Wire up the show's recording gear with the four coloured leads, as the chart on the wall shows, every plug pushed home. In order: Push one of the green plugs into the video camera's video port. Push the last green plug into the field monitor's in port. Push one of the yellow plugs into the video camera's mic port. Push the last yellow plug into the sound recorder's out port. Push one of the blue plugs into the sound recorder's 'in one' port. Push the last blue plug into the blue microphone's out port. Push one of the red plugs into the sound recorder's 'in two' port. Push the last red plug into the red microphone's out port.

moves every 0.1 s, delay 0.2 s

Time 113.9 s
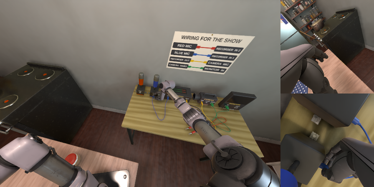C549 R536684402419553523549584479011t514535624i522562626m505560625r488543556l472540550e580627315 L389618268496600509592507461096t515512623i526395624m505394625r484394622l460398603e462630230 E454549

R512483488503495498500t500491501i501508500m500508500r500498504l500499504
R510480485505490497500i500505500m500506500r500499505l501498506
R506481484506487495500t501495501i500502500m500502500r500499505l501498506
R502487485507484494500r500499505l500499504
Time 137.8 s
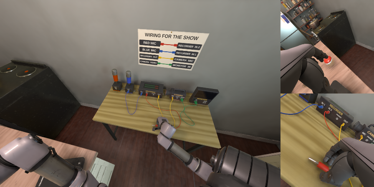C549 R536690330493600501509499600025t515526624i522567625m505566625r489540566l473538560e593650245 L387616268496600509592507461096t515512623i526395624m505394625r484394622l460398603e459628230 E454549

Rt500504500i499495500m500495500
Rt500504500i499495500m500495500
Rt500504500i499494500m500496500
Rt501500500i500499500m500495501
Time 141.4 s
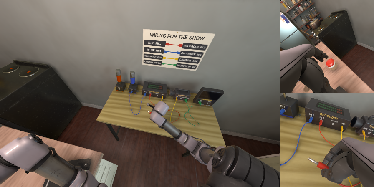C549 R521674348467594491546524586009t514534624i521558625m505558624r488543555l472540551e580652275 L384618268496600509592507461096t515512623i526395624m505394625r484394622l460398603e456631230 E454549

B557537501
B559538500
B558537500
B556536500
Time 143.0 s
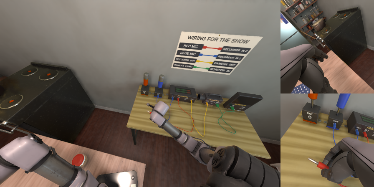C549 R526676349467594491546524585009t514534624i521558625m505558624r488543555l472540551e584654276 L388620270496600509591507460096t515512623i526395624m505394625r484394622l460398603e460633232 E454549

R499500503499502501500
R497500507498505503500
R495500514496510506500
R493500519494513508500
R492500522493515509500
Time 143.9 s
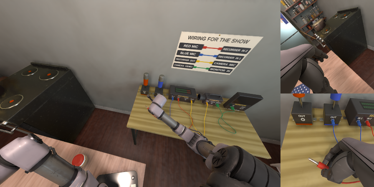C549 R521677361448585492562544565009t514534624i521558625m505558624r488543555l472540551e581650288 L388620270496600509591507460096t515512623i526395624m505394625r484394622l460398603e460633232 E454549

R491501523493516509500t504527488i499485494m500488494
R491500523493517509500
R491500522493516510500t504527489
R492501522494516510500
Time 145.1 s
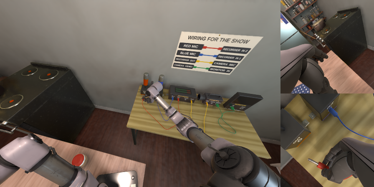C549 R509678390420557519558581498008t514535624i521558625m505558625r488543555l472540551e568641307 L388620271496600509591507460096t515512623i526395624m505394625r484394622l460398603e460633232 E454549

R501514505497507504500
R501508502499504502500t505524491i499487495m500489495
Rt504519493i499490496m500491496
R500500500
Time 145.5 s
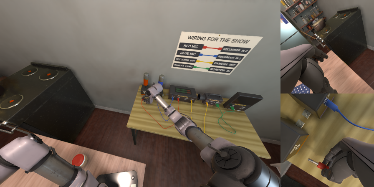C549 R509684393419553525552585488008t514534624i521558625m505558625r488543555l472540551e567641307 L388620271496600509591507460096t515512623i526395624m505394625r484394622l460398603e460633232 E454549

hold
R500500501i499489496
R501502505499500500500
R502504510498501500500
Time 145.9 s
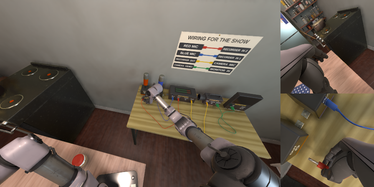C549 R509684393419553526552585488009t515534624i521558625m505558625r488543555l472540551e567641307 L388620271496600509591507460096t515512623i526395624m505394625r484394622l460398603e460633232 E454549

R503505517498502501500
R504506519497502501500
R504505518
R503502514t503522492i499488496m500490496
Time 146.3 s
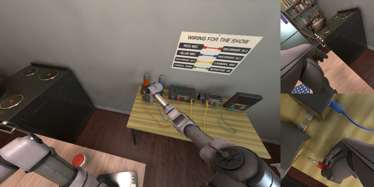C549 R510686399419553526550585485009t515534624i521558625m505558625r488543555l472540551e562637311 L388620270496600509591507460096t515512623i526395624m505394625r484394622l460398603e460633232 E454549

R503501509t503520493m500491496
R502501507t503519493i499489496
R502500507
R501499507
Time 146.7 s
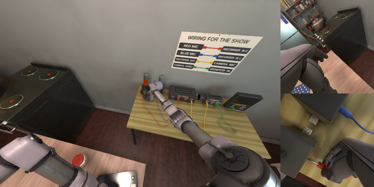C549 R511687403419553525550585484009t514534624i521558625m505558625r488543555l472540551e558633315 L388620270496600509591507460096t515512623i526395624m505394625r484394622l460398603e460633232 E454549

R501498508
R501499508
R501498507
R502498507t504522491i499488495m500490495
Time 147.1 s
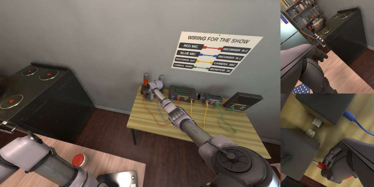C549 R512687406419553525550585483009t514534624i521558625m505558625r488543555l472540551e556631317 L388620270496600509591507460096t515512623i526395624m505394625r484394622l460398603e460633232 E454549

Rt505525490i499487495m500489494
Rt505527488i499485494m500488493
Rt505527489
Rm500488494
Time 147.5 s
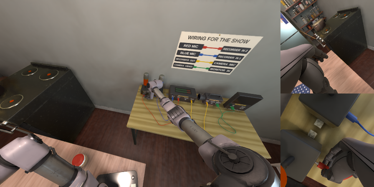C549 R512687407419553525550585483008t514534624i521558625m505558624r488543555l472540551e555629318 L388620270496600509591507460096t515512623i526395624m505394625r484394622l460398603e460633232 E454549

Rt506532485i499482492m500485492r500500501
R501497504t508544473i498475488m500479488
R501497506t509546471i498474487m500478487
R501496508t509546471i498473486m500477486
R501496509m500476486
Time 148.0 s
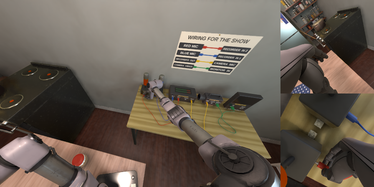C549 R512687407419553525550585483007t514536624i521558625m505558624r488543556l472540551e554628319 L388620270496600509591507460096t515512623i526395624m505394625r484394622l460398603e460633232 E454549

R502494512
R503493515
R504492517
R505492517
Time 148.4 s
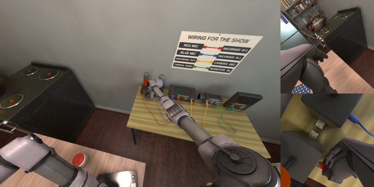C549 R512687409419553524550585482007t513536623i521558625m505558625r488543556l472540551e551625321 L388620270496600509591507460096t515512623i526395624m505394625r484394622l460398603e460633232 E454549

R503493513
R504494512
hold
hold
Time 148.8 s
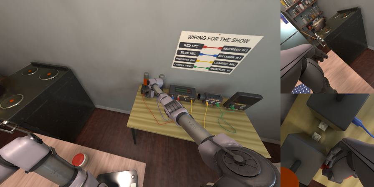C549 R513687411419553524550585482007t512536623i521558625m505559625r488543556l472540551e548620324 L388620270496600509591507460096t515512623i526395624m505394625r484394622l460398603e460633232 E454549

hold
R502495507
R501497504501500500500
R500498501500500500500
R499499499t510546471m500476486r500500499
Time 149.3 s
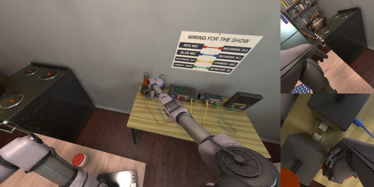C549 R513687411419553524551585483007t512536623i521557625m505559625r488543556l472540551e549621324 L388620270496600509591507460096t515512623i526395624m505394625r484394622l460398603e460633232 E454549

R499500498
hold
hold
hold
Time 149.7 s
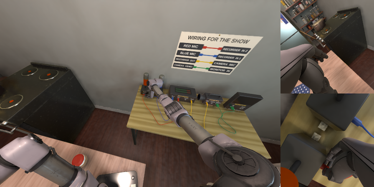C549 R513687410419554524551584482007t512536623i521558625m505558625r488543555l472540551e550623322 L388620271496600509591507460096t515512623i526395624m505394625r484394622l460398603e460633232 E454549

R500500499t504526489i499486494m500487494
Rt499500500i500499500m500499500
R501499499t500499500i500501500m500501500
R501499498
R504497498t500500499i500500499m500500499
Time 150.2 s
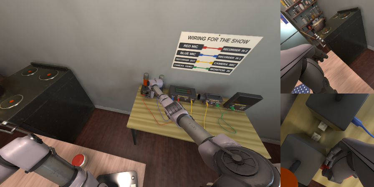C549 R513687410419553524551584482011t512533624i522559626m505560626r488543555l472540551e550623322 L388620270496600509591507460096t515512623i526395624m505394625r484394622l460398603e460633232 E454549

R507495497i500500499m500501500
R511489493t500495500i500504500m500505500r500500501
R512482487t501492500i501508500m500508500r500498505l500499504
R511474479500500499500t502490501i501510500m500510500r500497506
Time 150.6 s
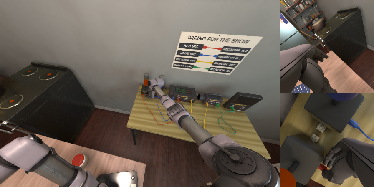C549 R515685409419554524551584482012t512533623i522560625m505561625r488543555l472540551e553625321 L388620271497600509591507460096t515512623i526395624m505394625r484394622l460398603e460633232 E454549

R507468473500500497500t502490501i501511500m500511500r500498507l500499505
R502464466500500495500m500507500r500499505l500499504
R500463462500500493500m500503500r500500504l500499504
R500463461500500493500
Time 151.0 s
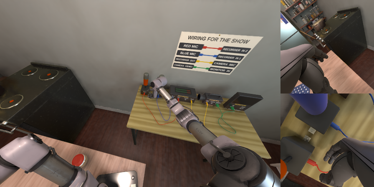C549 R519672398422557525554582482038t514521624i523573625m505574625r489540564l473539557e572634313 L388620271497600509591507460096t515512623i526395624m505394625r484394622l460398603e460633232 E454549

R500466464500500493500l500499501
R500474472500500494500
R499483482500500496500
R499491492
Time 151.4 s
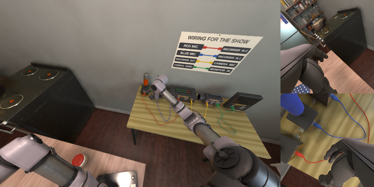C549 R519659383428565526562576483040t514519624i523574625m505575625r489540566l473537559e580635310 L388620270497600509591507460096t515512623i526395624m505394625r484394622l460398603e460633232 E454549

hold
R500500500
hold
hold
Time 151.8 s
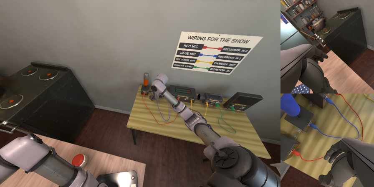C549 R519657381429566526564575483040t514519624i523574625m505575625r489540566l473537559e581635310 L388620271496600509591507460096t515512623i526395624m505394625r484394622l460398603e460633232 E454549

hold
hold
hold
hold
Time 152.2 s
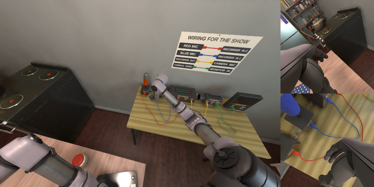C549 R519657381429566526563575483040t514519624i523574625m505575625r489540566l473537559e581635310 L388620271496600509591507460096t515512623i526395624m505394625r484394622l460398603e460633232 E454549

hold
hold
hold
hold
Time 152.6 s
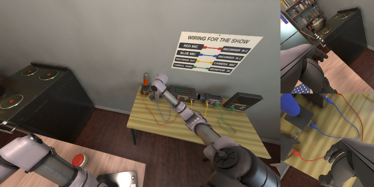C549 R519657381429566526563575483040t514519624i523574625m505575625r489540566l473537559e581635310 L388620271496600509591507460096t515512623i526395624m505394625r484394622l460398603e460633232 E454549

done
